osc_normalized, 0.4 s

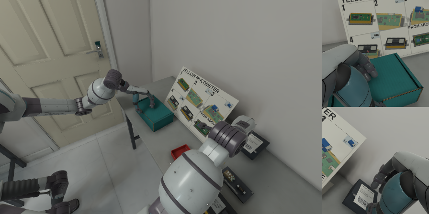R 1050 -391 998, 40 -1 -92, 90 19 39, 34, tips 22 31 153, 30 85 155, 6 85 155. L 797 54 904, 8 -42 -91, -99 -14 -3, 64, tips 21 -16 153, 29 -100 155, 7 -101 154. Base. Camera 567 -559 1516, 35 64 -68, 88 -47 1

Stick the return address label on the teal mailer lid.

[0.122, -0.103, 0.022, 0.121, 0.089, -0.084, 0.42, 0.000, 0.000, 0.000, 0.000, 0.000, 0.000, 0.000, 0.000, 0.000, -0.002, -0.002, 0.259, 0.001, 0.011, -0.014, -0.06, 0.000, 0.000, 0.000, 0.000, 0.000, 0.000, -0.002, 0.000, -0.002, 0.000, 0.000, 0.000]
